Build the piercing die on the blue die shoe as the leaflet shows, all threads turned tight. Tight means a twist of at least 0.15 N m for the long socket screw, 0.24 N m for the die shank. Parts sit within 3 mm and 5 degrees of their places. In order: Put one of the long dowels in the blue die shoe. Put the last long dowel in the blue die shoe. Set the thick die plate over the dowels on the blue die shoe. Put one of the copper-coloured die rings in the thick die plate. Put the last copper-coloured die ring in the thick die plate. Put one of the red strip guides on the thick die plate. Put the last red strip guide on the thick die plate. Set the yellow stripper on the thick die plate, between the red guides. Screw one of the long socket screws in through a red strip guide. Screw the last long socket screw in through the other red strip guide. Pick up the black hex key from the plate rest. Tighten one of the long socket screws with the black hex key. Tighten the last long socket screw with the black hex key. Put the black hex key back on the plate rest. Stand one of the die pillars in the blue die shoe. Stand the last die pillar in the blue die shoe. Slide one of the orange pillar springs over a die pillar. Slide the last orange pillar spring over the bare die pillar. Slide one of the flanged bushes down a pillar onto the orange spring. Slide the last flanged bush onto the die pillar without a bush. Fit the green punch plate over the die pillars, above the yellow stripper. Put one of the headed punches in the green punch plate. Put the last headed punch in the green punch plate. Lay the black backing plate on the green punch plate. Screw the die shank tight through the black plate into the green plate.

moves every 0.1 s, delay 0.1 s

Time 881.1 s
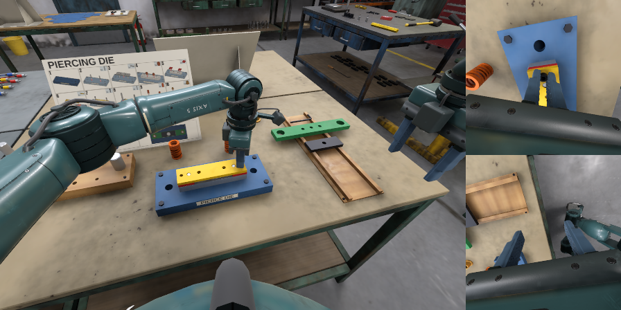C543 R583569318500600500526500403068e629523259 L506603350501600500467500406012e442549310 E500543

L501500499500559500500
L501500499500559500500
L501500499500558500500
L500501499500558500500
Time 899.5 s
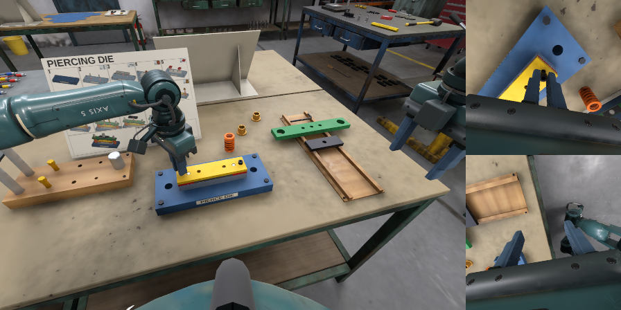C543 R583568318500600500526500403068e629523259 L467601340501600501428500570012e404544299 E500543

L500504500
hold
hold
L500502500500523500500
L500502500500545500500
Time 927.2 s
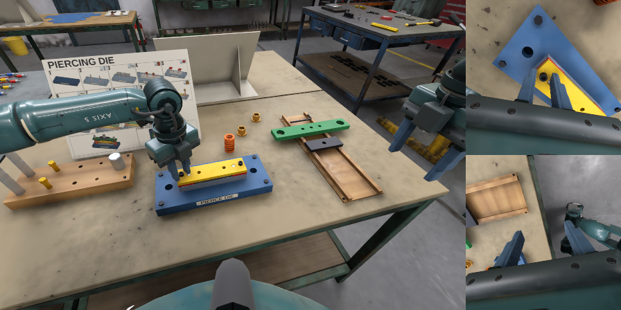C543 R583569318500600500526500403068e629523259 L467603340501600501542499591024e404545300 E500543

L500500500500441499500
L500500500500441500500
L500501500500442500500
L500501500500443500500
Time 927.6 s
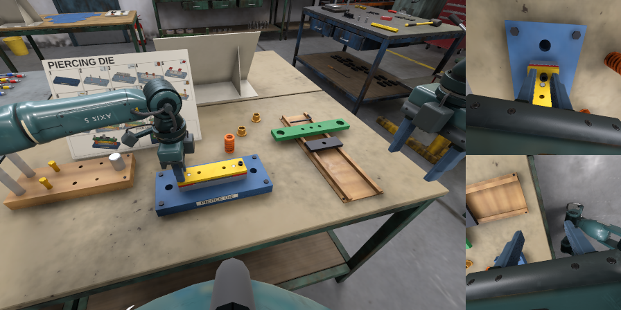C543 R583570318500600500526500403068e629523259 L467603340501600501460500592024e404546299 E500543

L500500500500443500500e500500500
L500500500500442500500
L501500501500441500500
L500501500500442500500
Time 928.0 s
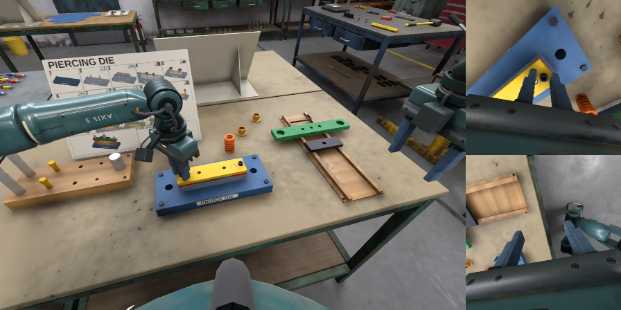C543 R583570318500600500526500403068e629523259 L467603340501600500409501542024e404546299 E500543

L500500500500442500500
L500500500500442500500e500500500
L500501500500442500500
L500501500500442500500
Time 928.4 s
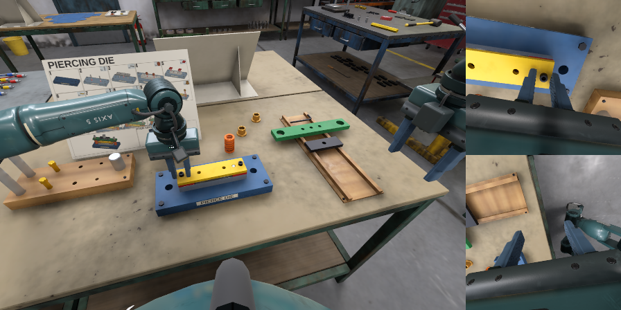C543 R583570318500600500526500403068e629523259 L467603340501600500408501460024e404547299 E500543

L500500500500442500500
L500500500500442500500
L500500500500442500500e500501500
L500500500500443500500
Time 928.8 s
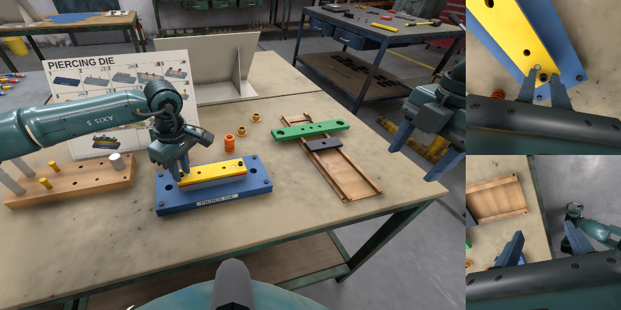C543 R583570318500600500526500403068e629523259 L467603340501600500468501405024e404548299 E500543

L500500500500446500500
L500501500500465500500
L500500500500487500500
hold
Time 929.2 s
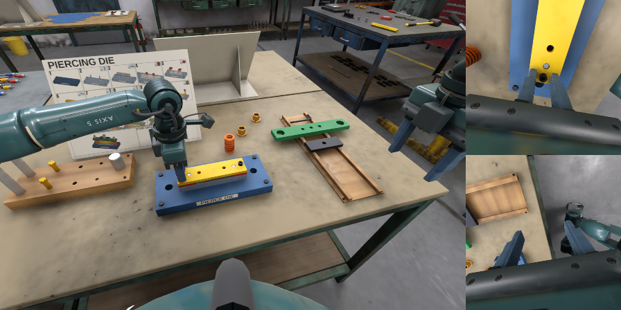C543 R583570318500600500526500403068e629523259 L467603340501600500529500404024e404549299 E500543

hold
L500500500500500500476
hold
hold
hold
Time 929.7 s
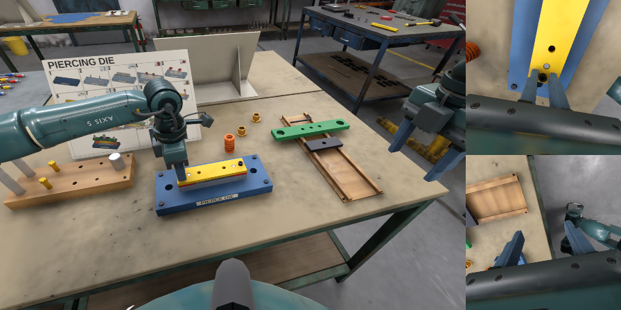C543 R583570318500600500526500403068e629523259 L467603340501600500529500404012e404549299 E500543

hold
hold
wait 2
L500500500500504500500
L500500500500523500500
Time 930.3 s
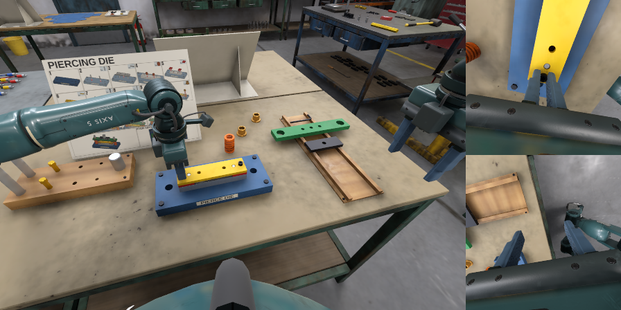C543 R583570318500600500526500403068e629523259 L467603340501600500527500404012e404549299 E500543

L500500500500544500500
L500500500500555500500
L500501500500557500500e499496500
L500501500500557500500
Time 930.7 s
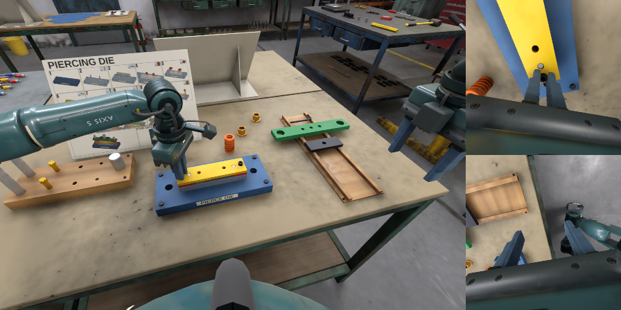C543 R583570318500600500526500403068e629523259 L467603340501600500458501409012e404548299 E500543

L500501500500557500500
L500501500500557500500
L500501500500557500500
L500501501500558500500
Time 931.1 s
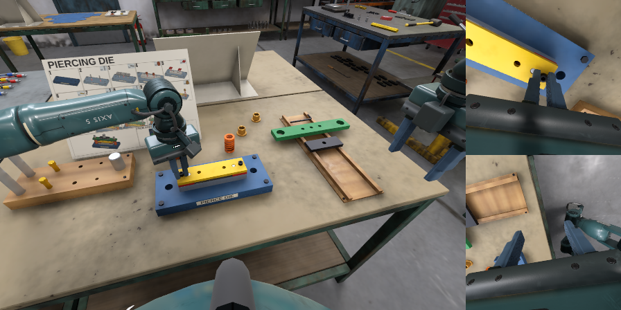C543 R583569318500600500526500403068e629523259 L467603340501600500405501469012e404547299 E500543

L500501501500558500500
L501501501500557500500
L501501501500557500500
L501501501500558500500e501495501
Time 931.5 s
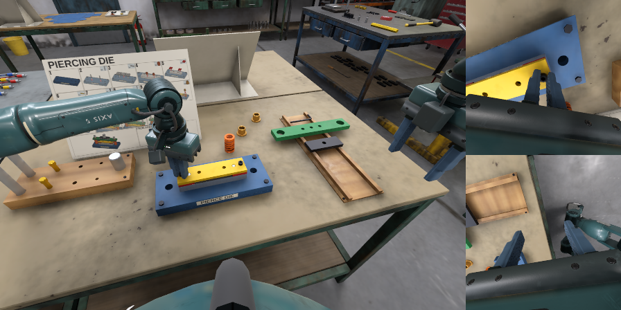C543 R583569318500600500526500403068e629523259 L467603340501600500413501549012e404546300 E500543

L501501500500557500500
L501501500500557500500
L501501500500558500500
L501501500500558500500
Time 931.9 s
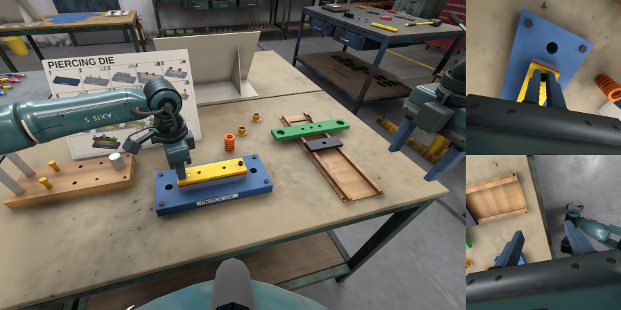C543 R583569318500600500526500403068e629523259 L467603340501600500477500597012e404545300 E500543

L501501500500558500500
L501501500500557500500
L501501500500558500500
L501501500500558500500
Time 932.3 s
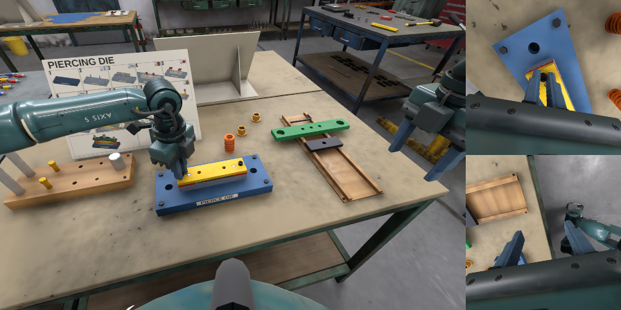C543 R583569318500600500526500403068e629523259 L467603340501600500556499583011e404545300 E500543

L501501500500558500500
L501501500500558500500
L501501500500557500500
L501502500500558500500
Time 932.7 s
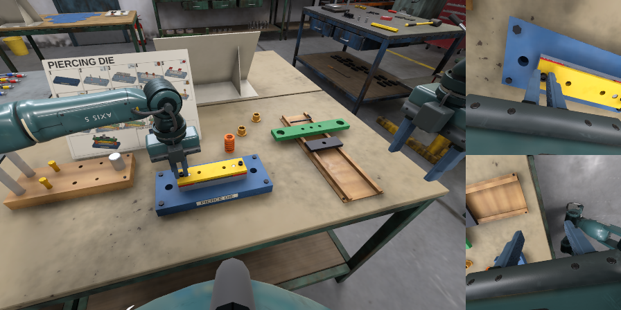C543 R583569318500600500526500403068e629523259 L467603340501600501599499515012e404544300 E500543

L501502500500555499500e501496501
L501502499500536500500
L500502500500514500500
hold
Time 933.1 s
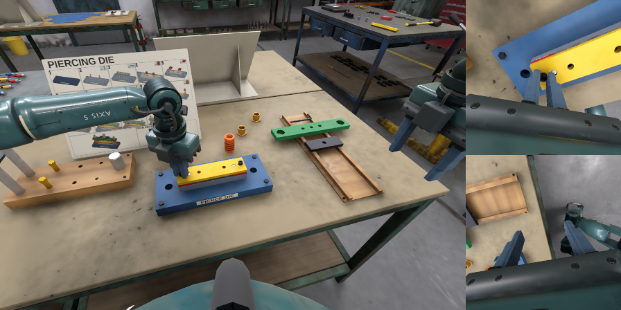C543 R583569318500600500526500403068e629523259 L467603340501600501593499463012e404543300 E500543

hold
L501502500500499500518
hold
hold
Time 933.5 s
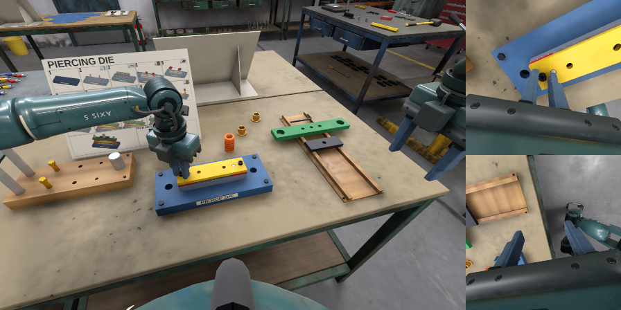C543 R583569318500600500526500403068e629523259 L467603340501600500593499463026e404543300 E500543

L499502500500500499500
hold
hold
hold
L500491500
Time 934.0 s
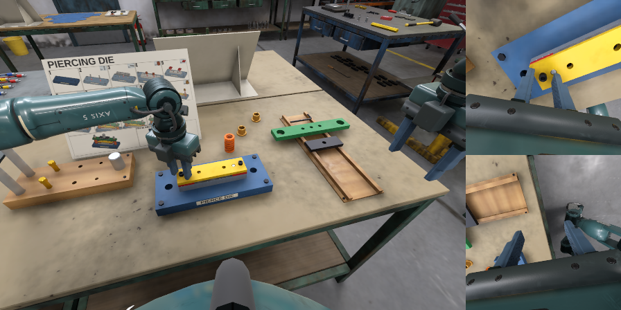C543 R583569318500600500526500403068e629523259 L467603340501600501593499463030e404543300 E500543

L498479499500497500500
L489469496500489500500
L478468490500479500500
L468471486500469500500
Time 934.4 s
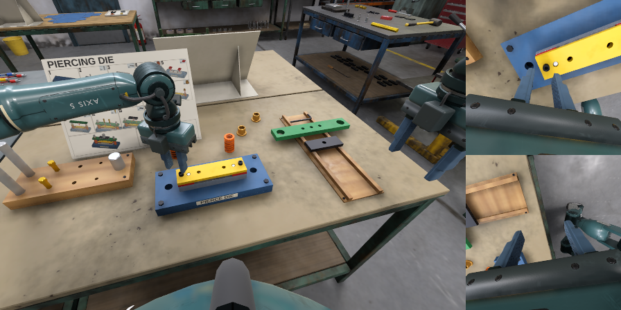C543 R583569318500600500526500403068e629523259 L463592338501600501597499477030e399538297 E500543

L463476484499463500500
L460479483499461500500
L459480482499461501500
L460481481499460501500
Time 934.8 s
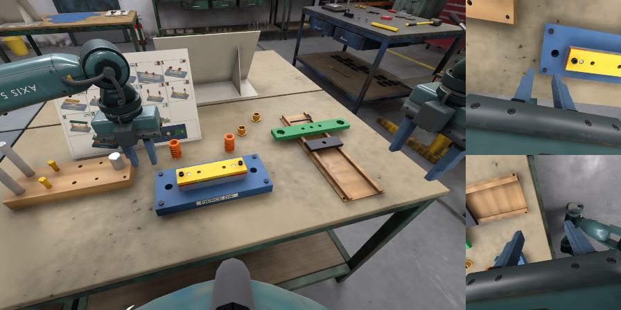C543 R583569318500600500526500403068e629523259 L444582330501600500592499538030e387535286 E500543

L460482482500460501500
L460482482500460500500e476493466
L459481482500460500500
L462483483499463501500
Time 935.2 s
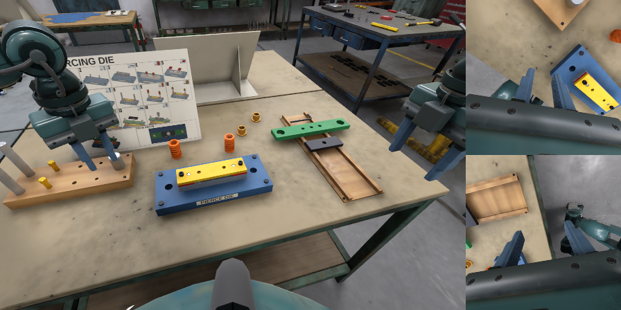C543 R583569318500600500526500403068e629523259 L430575323501600501562499579030e376533271 E500543

L467485485499467501500
L475488490500475500500
L483492493500484500500
L492496496499492501500
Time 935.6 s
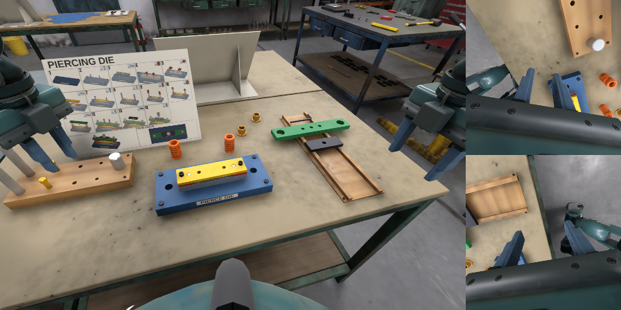C543 R583569318500600500526500403068e629523259 L418570318501600501528499596030e372533262 E500543

L497499499
hold
hold
hold
B500498508
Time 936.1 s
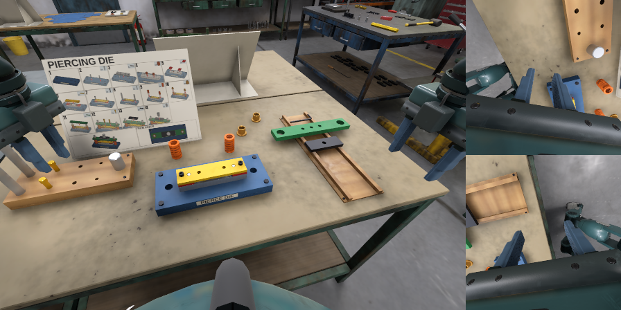C543 R583569318500600500526500403068e629523259 L418570318500600500526500597030e372533262 E500543

B500495521
B500491537
B500487550
B500484562
